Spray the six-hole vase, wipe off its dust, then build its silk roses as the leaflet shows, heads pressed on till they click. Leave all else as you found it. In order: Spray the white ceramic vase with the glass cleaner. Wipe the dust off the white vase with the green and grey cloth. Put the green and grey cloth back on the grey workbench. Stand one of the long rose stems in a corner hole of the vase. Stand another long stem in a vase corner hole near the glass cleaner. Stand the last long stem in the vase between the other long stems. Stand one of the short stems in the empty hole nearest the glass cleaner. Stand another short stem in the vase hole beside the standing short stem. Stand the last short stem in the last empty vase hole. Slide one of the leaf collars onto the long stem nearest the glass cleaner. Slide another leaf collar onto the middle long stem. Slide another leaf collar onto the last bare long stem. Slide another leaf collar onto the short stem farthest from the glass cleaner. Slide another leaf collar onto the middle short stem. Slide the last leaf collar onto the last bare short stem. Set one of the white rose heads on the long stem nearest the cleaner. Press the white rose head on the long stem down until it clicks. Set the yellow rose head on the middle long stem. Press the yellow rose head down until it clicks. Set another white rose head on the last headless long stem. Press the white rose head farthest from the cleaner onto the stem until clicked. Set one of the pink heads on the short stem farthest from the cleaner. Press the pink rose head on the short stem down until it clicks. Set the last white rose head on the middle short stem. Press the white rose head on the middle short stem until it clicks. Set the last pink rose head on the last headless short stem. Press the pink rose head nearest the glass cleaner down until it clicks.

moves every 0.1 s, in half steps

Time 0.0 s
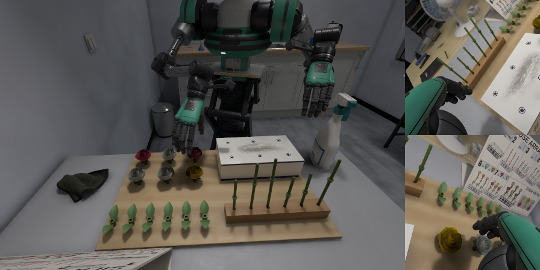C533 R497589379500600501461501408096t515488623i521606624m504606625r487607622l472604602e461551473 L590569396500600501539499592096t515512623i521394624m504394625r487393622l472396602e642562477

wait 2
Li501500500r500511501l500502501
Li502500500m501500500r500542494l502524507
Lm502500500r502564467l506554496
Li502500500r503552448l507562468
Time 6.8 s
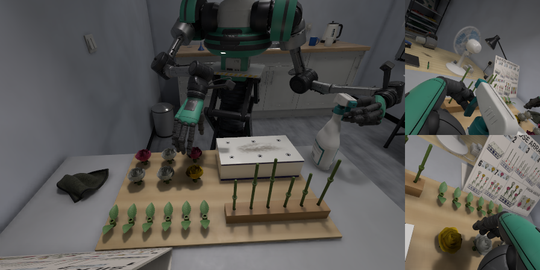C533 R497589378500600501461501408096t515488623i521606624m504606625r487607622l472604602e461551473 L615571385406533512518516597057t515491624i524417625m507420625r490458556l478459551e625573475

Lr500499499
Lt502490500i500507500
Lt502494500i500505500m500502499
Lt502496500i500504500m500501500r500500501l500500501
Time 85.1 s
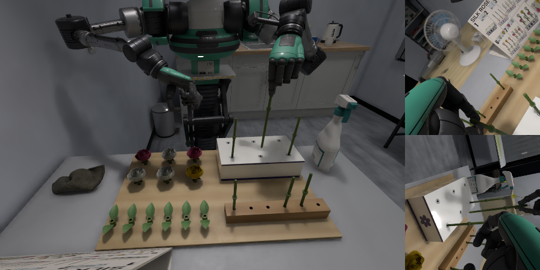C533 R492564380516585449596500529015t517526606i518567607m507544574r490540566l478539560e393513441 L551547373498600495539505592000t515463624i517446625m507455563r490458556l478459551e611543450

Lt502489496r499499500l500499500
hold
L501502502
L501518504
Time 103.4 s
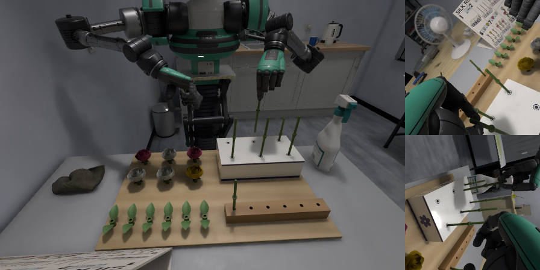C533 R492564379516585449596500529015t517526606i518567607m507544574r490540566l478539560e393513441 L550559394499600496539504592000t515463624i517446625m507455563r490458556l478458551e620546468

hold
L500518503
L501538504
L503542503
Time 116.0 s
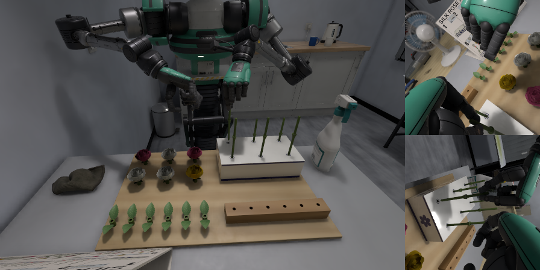C533 R492564380516585449596500529015t517526606i518567607m507544574r490540566l478539560e393513441 L526567394499600496539504592000t515463624i516447626m506455563r490457556l478458551e604555455

hold
hold
hold
L498502501
L498504501
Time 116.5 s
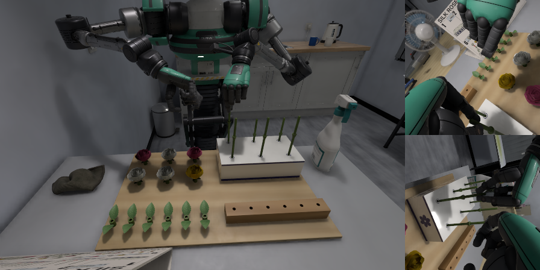C533 R492564380516585449596500529015t517526606i518567607m507544574r490540566l478539560e393513441 L525568394499600496539504592000t515463624i516447626m506455563r490457556l478458551e604555455

L498508501
L498510501
hold
hold
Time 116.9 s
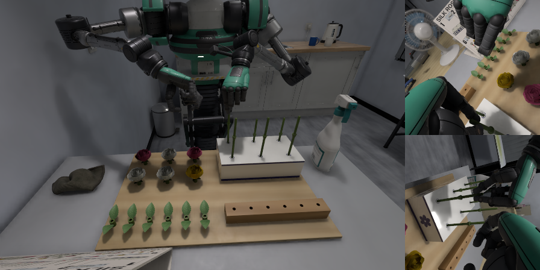C533 R492564380516585449596500529015t517526606i518567607m507544574r490540566l478539560e393513441 L525569394499600496539504592000t515463624i516447626m506455563r490457556l478458551e604556456

hold
L503518500
L506536501t502491497i502510497
L506546501t501497499i501503499
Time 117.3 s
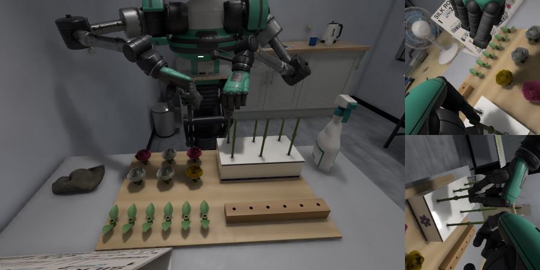C533 R492564379516585449596500529015t517526606i518567607m507544574r490540566l478539560e393513441 L526573394499600496539504592000t515463624i516446626m506455563r490457556l478458551e605557458

L503548500t500501500i500499500
L500538500t500501500
L500526500t500501500i499497500
L501514502t500501499i499495500
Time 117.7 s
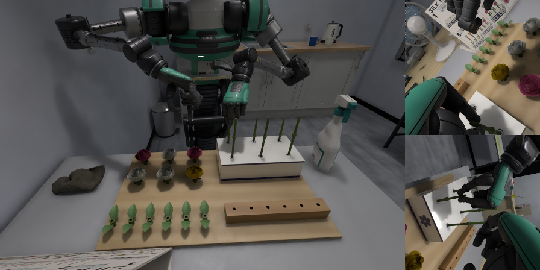C533 R492564380516585449596500529015t517526606i518567607m507544574r490540566l478539560e393513441 L526582394499600496539504592001t515467625i516448626m506455563r490457556l478458551e605558462

Lt500504499i499490499m500500502r500501502l500501501
Lt500508499i497480499m500501506r500503503
Lt500506500i498484499m500501504r500502506l501502505
Lt500502500i499494499m500502505r500501504l501501503
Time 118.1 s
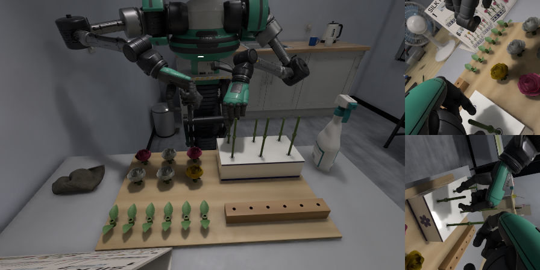C533 R492564380516585449596500529015t517526606i518567607m507544574r490540566l478539560e393513441 L526582394499600496539504592015t515473624i514430625m506456568r490460560l478460554e606558462

Lt500498500i500503500m500502504r500500503l501501506
Lr500500502l500501504
Re500512503 Lm500500502r500500502l500501504
Re501524504 Li500502500m500499502r500500502l500500502
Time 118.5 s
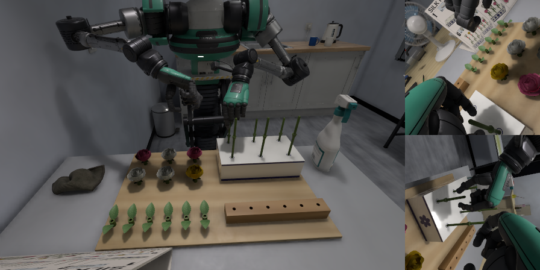C533 R492564380516585449596500529015t517526606i518567607m507544574r490540566l478539560e393514441 L526582394499600496539504592010t515471624i515434625m506458571r490460563l478461559e606558462

Re501528504 Lr500500502
Re501528504 Lr500500502
Re502530506 Lm500499502r500500502
Re504530505
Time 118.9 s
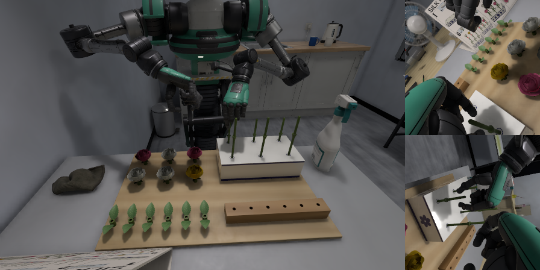C533 R492564379516585449596500529015t517526606i518567607m507544574r490540566l478539560e393520442 L526582394499600496539504592010t515471624i515435625m506457573r490460566l478461559e606558462

hold
hold
hold
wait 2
Rt500498503i498503505
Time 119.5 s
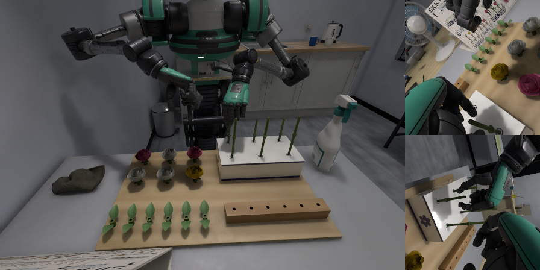C533 R492564379516585449596500529015t517526606i518567607m507544574r490540566l478539560e394522442 L526582394499600496539504592010t515471624i515435625m506457574r490460566l478461559e606559462

Rt500490513i497514514
Rt501477518i497528517
Rt501468513i500531510
Rt500472505i501520503
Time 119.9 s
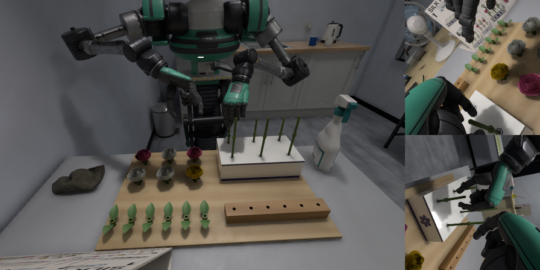C533 R492564379516585449596500529050t518505624i514595625m507544574r490540566l478539560e394522442 L526582394499600496539504592010t515471624i515435625m506457574r490460566l478461559e606559462

Rt497484499i501511498
Rt497493499i500504499
hold
hold
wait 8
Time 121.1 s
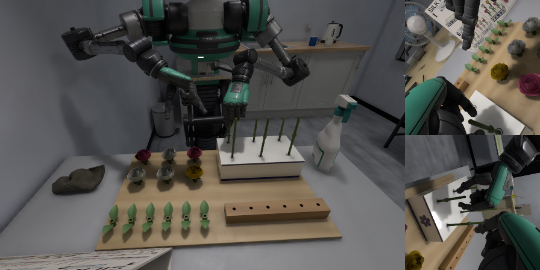C533 R492564379516585449596500529070t515488623i515603625m507544574r490540566l478539560e394522442 L526582394499600496539504592010t515471624i515435625m506457574r490460566l478461559e606559462

R487512487500502500500t500508502i500497501 L500478500
R470526473500506500500t500514502i500491501 L500452500
R450540455500510500500t500516501i500488500 L497424500e495480465
R437550443500512500500t500511500i500490500 L499406498
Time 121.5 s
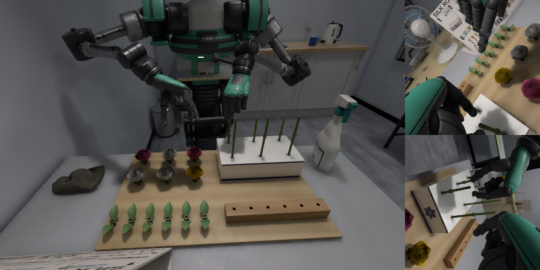C533 R486569374514585449597500525053t515500625i515594626m507544574r490540566l478539560e393523443 L526573394499600496539504592010t515471624i515435625m506457574r490460566l478461559e605557458

R431556435500512500500t500509499i500491499 L508398501497504500500
R432558437500512500500t500511500i500488500 L523406502492508499500
R435556437500514500500t500513500i500489500 L547434503483514498500
R435554437501514502500t500512500i500488500 L568464504477520501500
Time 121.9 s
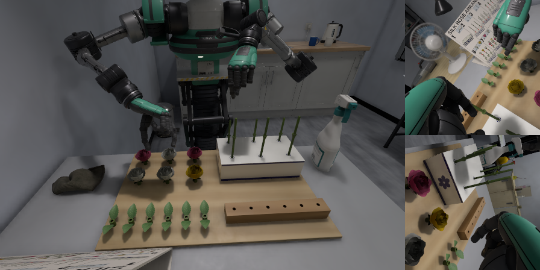C533 R472582360509585448599499516034t515513625i515580625m507544574r490540566l478539560e394526444 L531554394500599489544510589010t515471624i515435625m506457574r490460566l478461559e608550454

R434554438500514503500t500509500i500488500 L578484506474522500500
R434556438498514501500t500508500i500490500 L578490506473524499500
R431556438498514501500t500507500i500495500 L576492505473524499500
R432554439500514500500t500503500i500497500 L572492503473522499500
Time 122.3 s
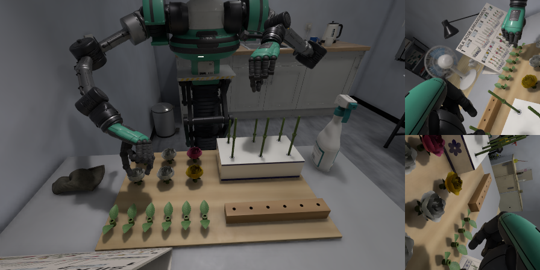C533 R457594346504585448600500506017t515524625i515569626m507544574r490540566l478539560e399532441 L548551394496595470559526577010t515471624i515435625m506457574r490460566l478461559e626541476

R445544449500512500500t500500499 L559492503477518501500
R459536459498508501500t500504499i500493499m500500499r500500499l500501498 L547492503482516500500e538410572
R464530465500508503500t500501500i500499500m500500501r500500501l501500500 L538494502484514500500e519442554
R464528465500508503500t500503500i500497499m500499500r499500500l501500499 L543494501484516500500e500496557
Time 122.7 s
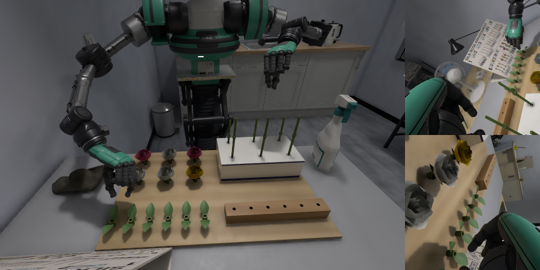C533 R447603337500585448600500499012t515527624i515564625m507544573r490540565l479539559e405536436 L558549395492590457568537564010t515471624i515435625m506457574r490460566l478461559e635523493

R465528467498508501500t500499500i500503500m500500501r500500501l500500501 L558494501480518501500e482548569
R473522473 L577494502474520500500e468568578
R487512487t500499500 L582496502473522499500e462572565
R496500495 L581492504472524497500e459568544
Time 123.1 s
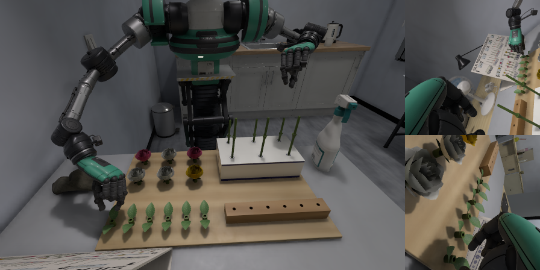C533 R442608331498585448600500496014t515526624i516567625m507544574r490540566l478539560e410539432 L570548394485583446574545549010t515471624i515435625m506457574r490460566l478461559e629535507

L578492503472524497500
L577490502473524499500
L577494502473524499500
L577494502473524499500
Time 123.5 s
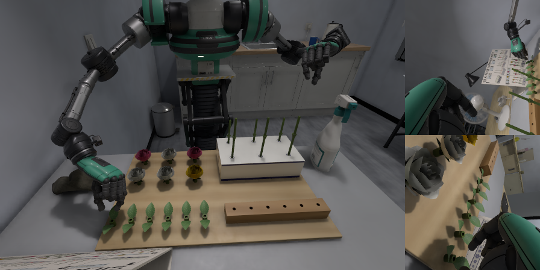C533 R441608331498585447600500496014t515526624i516567625m507544574r490540566l478539560e410539432 L589546395475568432582553523010t515471624i515435625m506457574r490460566l478461559e621548510

L575494500473526499500e491522471
R500498500 L575492500473526499500e501510463
L575492500473524499500e506504457
L568492501475522498500e510500456
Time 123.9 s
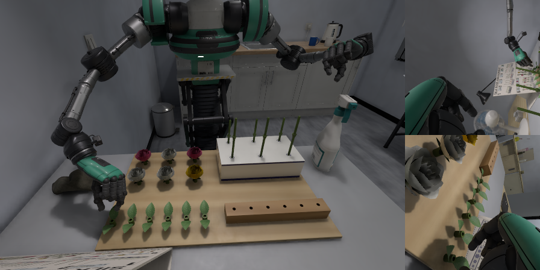C533 R441607331498585447600500496014t515526624i516567625m507544574r490540566l478539560e410539432 L603544395464555425583555500010t515471624i515435625m506457574r490460566l478461559e620552503

L554494500480518498500e511494460
L536496499487514497500
R500498500500502500500 L516498500
L503500500500502500500
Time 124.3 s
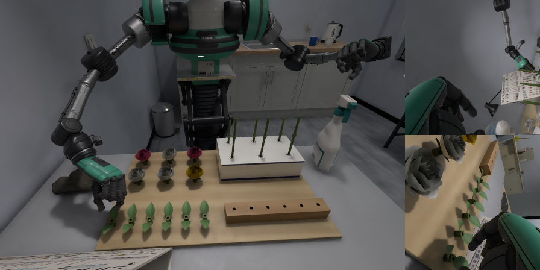C533 R442607331498585447600500495014t515526624i516567625m507544574r490540566l478539560e410539432 L613543395455546423583553483010t515471624i515435625m506457574r490460566l478461559e621551497

L500498500500500500500
hold
R500506497
R498522488
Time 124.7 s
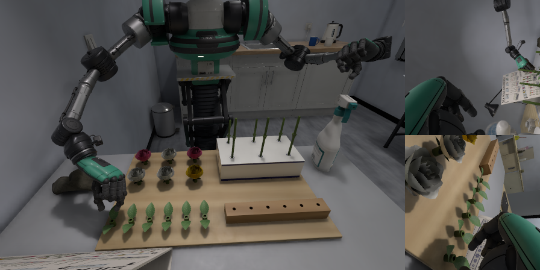C533 R441608331497585448600500495014t515526624i516567625m507544574r490540566l478539560e410539432 L613542395455545423583553483010t515471624i515435625m506457574r490460566l478461559e621551497

R500538484502498499500
R501542486
R502536493t500504500i500497500
R499526498
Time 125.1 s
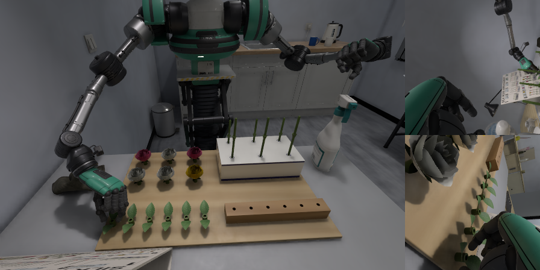C533 R442616328499585448600499496013t515527624i516567625m507544574r490540566l478539560e420542428 L613542395455546423583553483010t515471624i515435625m506457574r490460566l478461559e621551497

R498516501i500496500
Rt500503500i500496500
Rt500503500i500496500
Ri500496500
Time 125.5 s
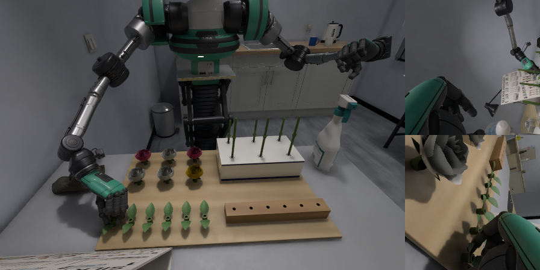C533 R442618328498585448600499496007t515531624i516562625m507544574r490540566l478539560e422543427 L613542395455546423583553483010t515471624i515435625m506457574r490460566l478461559e621551497

Rt499503500i500496500
Rt499503500i500496500
Rt500503500i500501500
Rt500501500i500497499
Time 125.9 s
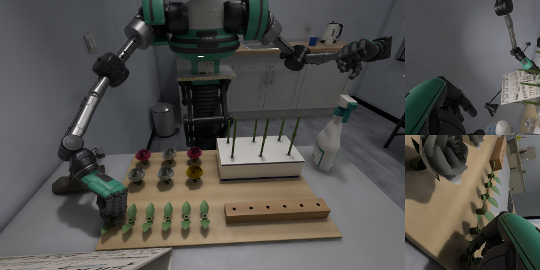C533 R442618328498585448600499496003t515533624i516560626m507544574r490540566l478539560e421543427 L613542395455546423583553483010t515471624i515435625m506457574r490460566l478461559e621551497

Rt501505499i501493498m500500498r500500498l501500498
R500494500t501507498i502490497m500500497r500500497
R500482500m500500497l501500497
R498464504t501509497i502491497m500500497r500500497l501500497
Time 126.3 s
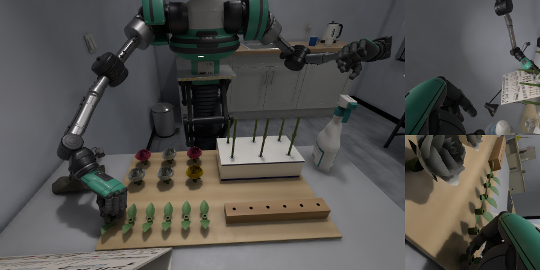C533 R442617328498585448600499496001t515534624i516558625m507544572r490540564l479539558e420542428 L613542395455546423583553483010t515471624i515435625m506457574r490460566l478461559e621551497

R498442517i501491497m500500497r500500497e436474529
R502426534m500500497l500500498
R512416550i501490497m500500497r500500497l500500498
R527418555m500500497l500500498
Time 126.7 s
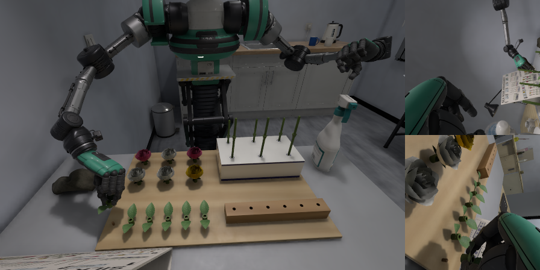C533 R442604333498585448600500495001t515535624i516558625m507544569r491540561l479539555e404535436 L613542395455546423583553483010t515471624i515435625m506457574r490460566l478461559e621551496

R552428551m500500497r500500497l500501498
R574438543503500497500
R584444540i501491497m500500497r499501498l500501498
R586446535503498497500
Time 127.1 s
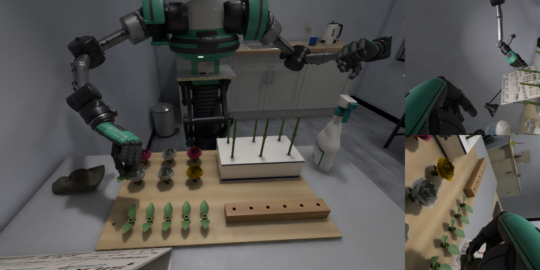C533 R456588345498586449600500495001t515534624i516557625m507544565r490540558l479540553e397529441 L613542395455545423583553483010t515471624i515435625m506457574r490460566l478461559e621551497

R587448537e498478491
R586448538502500496500m500501499r500501499l500501499
R586448538
R587448537503500497500
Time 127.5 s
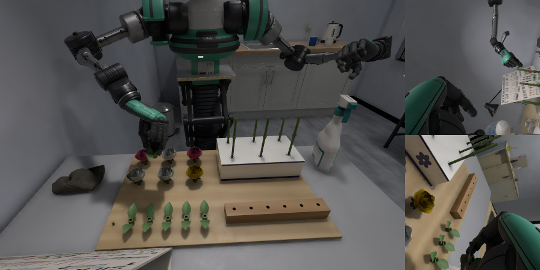C533 R472578352499586449600498495001t515534624i516557625m507545563r490541557l478541551e397525439 L613542395455546423583553483010t515471624i515435625m506457574r490460566l478461559e621551497

R586448535503498497500r500501499
R587450537
R587450537502500499500
R589454536503500497500
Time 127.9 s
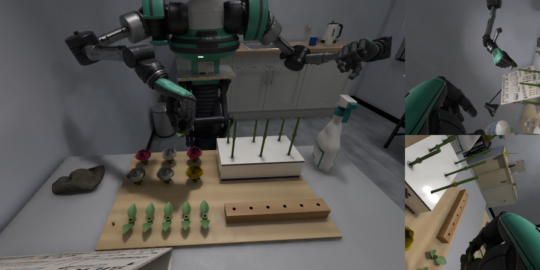C533 R492566361500587451600498496002t515534624i516557625m507545563r490542556l478542551e402525433 L613542395455546423583553483010t515471624i515435625m506457574r490460566l478461559e621551497

R592458533e541496459
R595466531e548496455
R600476527
R603486521
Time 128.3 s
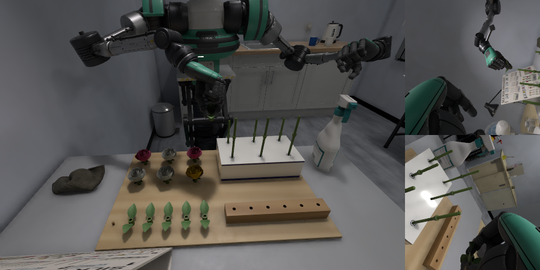C533 R510559367501587451600497496002t515534624i516557625m507545563r490542556l478542551e412525424 L613542395455546423583553483010t515471624i515435625m506457574r490460566l478461559e621551497

R605494517
R605500515
R605502515
R605500515
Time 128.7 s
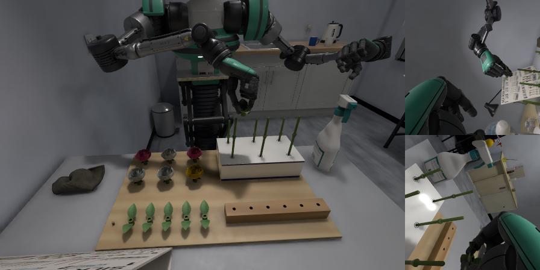C533 R532558371500588452600497496002t515534624i516557625m507545563r490542556l478542551e431527415 L613542395455546423583553483010t515471624i515435625m506457574r490460566l478461559e621551497

R605500515e592498476
R604502513e593494481
R604502513
R602502514
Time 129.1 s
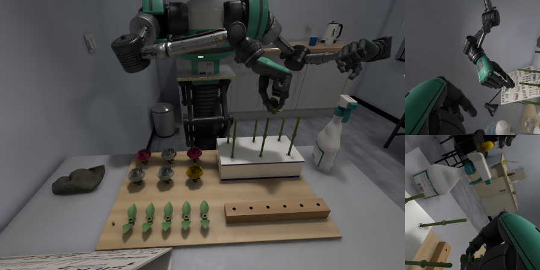C533 R555559374500588452600497495002t515534624i516557625m507545563r490542556l478542551e451527411 L613542395455546423583553483010t515471624i515435625m506457574r490460566l478461559e621551497

R595500512
R576502510
R546500506
R520500502
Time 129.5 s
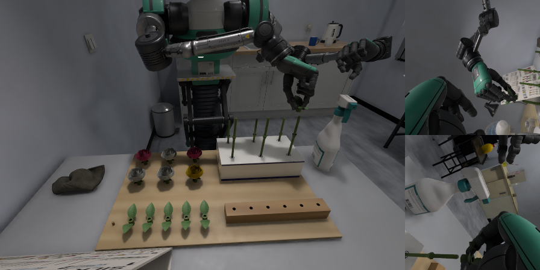C533 R574559377500588452600497495002t515534624i516557625m507545563r490542556l478542551e467526413 L613542395455546423583553483010t515471624i515435625m506457574r490460566l478461559e622551497

R504500499
R499500498
hold
hold
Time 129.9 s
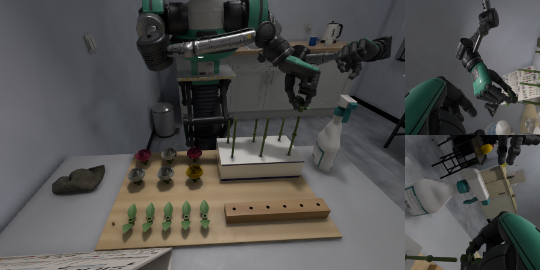C533 R575559376501587451600497496002t515534624i516557625m507545563r490542556l478542551e468526413 L613542395455546423583553483010t515471624i515435625m506457574r490460566l478461559e621551497

R499506496
R499510493
R498508494
hold
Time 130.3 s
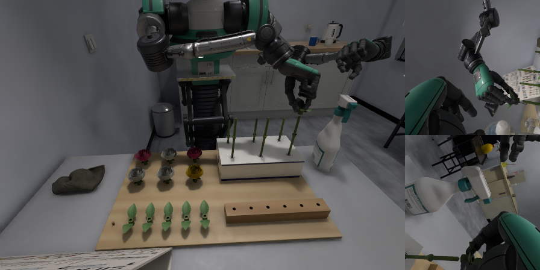C533 R575561375501587451600497496002t515534624i516557625m507545563r490542556l478542551e468526413 L613542395455546423583553483010t515471624i515435625m506457574r490460566l478461559e621551497

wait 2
R500500500
R502502499
R502506499
R500508500
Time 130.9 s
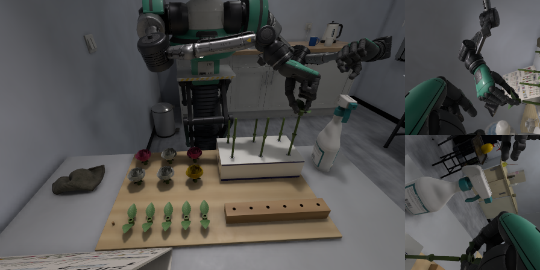C533 R575562375501587452600497496002t515534624i516557625m507545563r490542556l478542551e468527413 L613542395455546423583553483010t515471624i515435625m506457574r490460566l478461559e621551497

R498510501
R498510501
R500510500
R500510500
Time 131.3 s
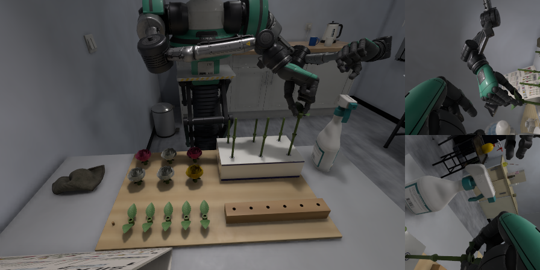C533 R575564375501587451600496496002t515534624i516557625m507545563r490542556l478542551e468528413 L613542395455546423583553483010t515471624i515435625m506457574r490460566l478461559e621551497

hold
hold
hold
R500520500
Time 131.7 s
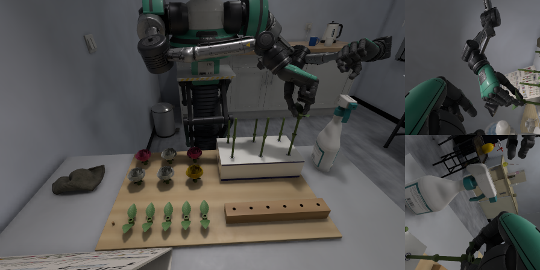C533 R575565375501587451600497496002t515534624i516557625m507545563r490542556l478542551e468528413 L613542395455546423583553483010t515471624i515435625m506457574r490460566l478461559e621551497

R500538500t501507498i501494498r500501500
R498548501t500502499i500498499r500501500
R498544501t500499500i500501500r500499500e499514506
R498534501t500499500i500501500r500499500
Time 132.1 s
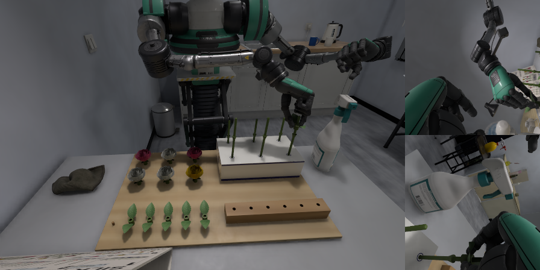C533 R575575376501587452600497496004t515533624i516559625m507545563r490542556l478542551e468532415 L613542395455546423583553483010t515471624i515435625m506457574r490460566l478461559e621551497

R500520500t500498500i500502500
R500510500t500498500i500502500
Rt500494500i499507500m500500502r500500501l500499501
R500500500i499507500m500501504r500498503l501498503
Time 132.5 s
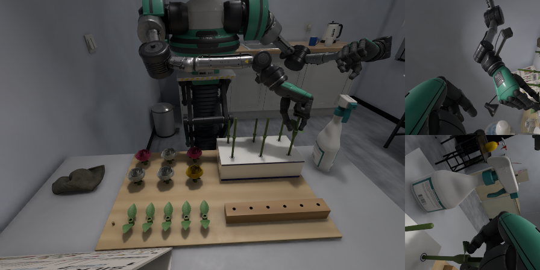C533 R575577375501587451600497496010t515529624i515563625m507545564r490542557l478541552e468533415 L613542395455546423583553483010t515471624i515435625m506457574r490460566l478461559e621551497

Rm500499505r500499506l500498505
Rm499498507l500499503
Ri500501500r500500503l500500502
Rm499499505r500500502l501500502
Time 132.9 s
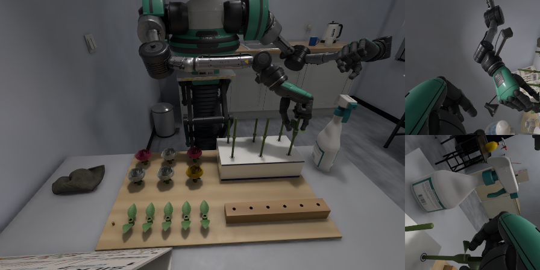C533 R575577375501587451600497496014t515527624i515567625m506543572r490541562l478539556e468533415 L613542395455546423583553483010t515471624i515435625m506457574r490460566l478461559e621551497

Rm500500502r500500503
R500496500m500500502r499500504 L492500499
R500482500r499500504l500500502 L453502500
R500460500r500500504 L411504498e481522521
R497434500r500500501l500500502 L391502499501500502500e479522525
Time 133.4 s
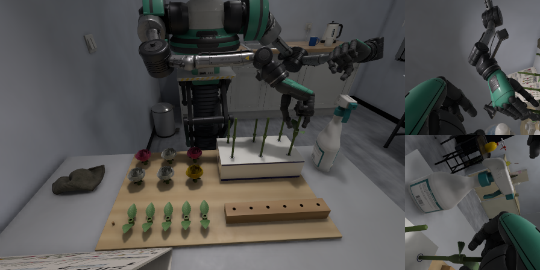C533 R575573376501587452600497496014t515526624i515568625m506543573r490540567l479539558e468531415 L604543395455546423583553483010t515471624i515435625m506457574r490460566l478461559e619553499

R489422499 L395502501e480520519
R453440497r500500499 L434500502e486512511
R417468493 L476500502
R396488487
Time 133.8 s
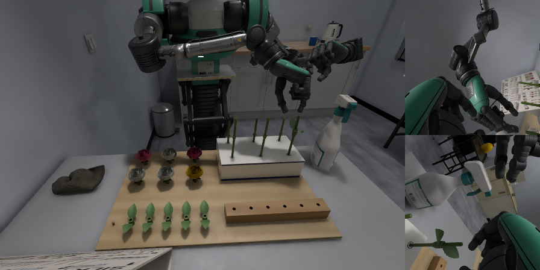C533 R568561375501587451600496496014t515526624i515568625m506543573r490540567l478539559e459527412 L589543395455546423583554483010t515471624i515435625m506457574r490460566l478461559e616556502

R389498488 L499500498
R387500489
R389498491e397494517
R390498489
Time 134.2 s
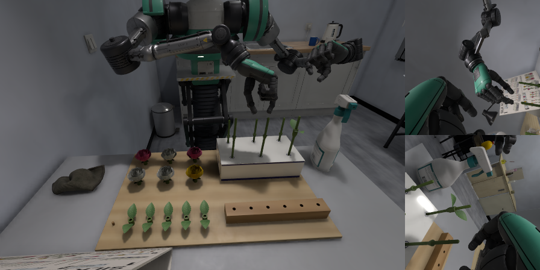C533 R545560372501587451600496496014t515526624i515568625m506543573r490540567l479539559e437527414 L589543395455546423583554483010t515471624i515435625m506457574r490460566l478461559e616556502

R389498488
R389500488
R388504486
R391514481
